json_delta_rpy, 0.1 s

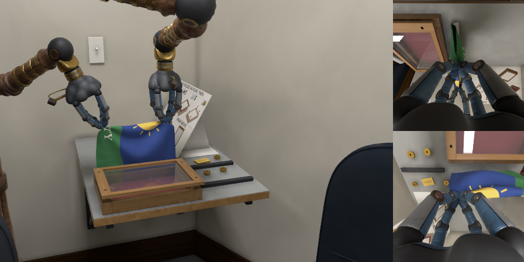R 462 -473 211, 0 0 -100, 14 99 0, 5, tips 0 -12 179, 11 0 180, 0 12 180, -10 -1 179. L 319 -280 211, 24 -32 -91, 18 94 -28, 3, tips 0 11 179, 9 0 180, -2 -11 179, -9 0 179. Base. Camera -886 -980 587, 92 26 -29, 28 -96 1

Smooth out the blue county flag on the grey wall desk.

{"right": {"position": {"x": -5.6, "y": -4.0, "z": 9.5}, "grip": 0.00}, "left": {"position": {"x": -5.8, "y": -4.0, "z": 9.2}, "grip": 0.00}}
